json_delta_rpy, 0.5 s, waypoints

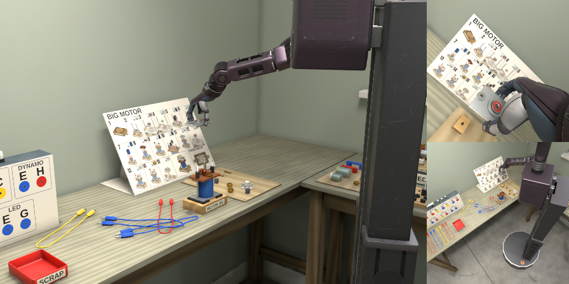R 460 -492 226, 0 0 -100, 88 -47 0, 51, tips 13 8 105, 20 73 106, 5 72 105, -9 36 47, -18 35 43. Base. Camera 66 1108 599, 20 -94 -26, -98 -21 0

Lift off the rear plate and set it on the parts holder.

{"arm": {"position": {"x": 0.5, "y": -0.2, "z": -49.4}, "grip": 0.45, "thumb": {"thumb_x": -1.0, "thumb_y": 15.0, "thumb_z": -2.0}, "index": {"index_x": -0.2, "index_y": -3.6, "index_z": 0.0}, "middle": {"middle_x": -0.2, "middle_y": -10.5, "middle_z": -1.8}, "ring": {"ring_x": -0.2, "ring_y": 0.2, "ring_z": -0.2}, "little": {"little_x": 0.4, "little_y": 0.0, "little_z": -0.1}}}
